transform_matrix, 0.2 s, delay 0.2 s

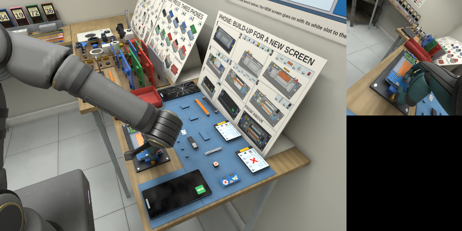R 365 166 22, -6 0 -100, 5 100 0, 12, tips 15 22 91, 15 56 92, 5 37 56. Base. Camera 302 -228 508, 26 70 -66, 92 -38 -5
matrix: -0.997 0.051 -0.064 0.365 0.051 0.999 0.004 0.166 0.065 0.001 -0.998 0.022; gripper: 0.012; thumb: 0.015 0.022 0.091; index: 0.015 0.056 0.092; middle: 0.005 0.037 0.056
base: 0.000 0.000 0.000

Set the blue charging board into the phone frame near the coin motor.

matrix: -0.997 0.052 -0.064 0.366 0.052 0.999 0.003 0.167 0.064 0.000 -0.998 0.020; gripper: 0.000; thumb: 0.014 0.023 0.089; index: 0.015 0.051 0.091
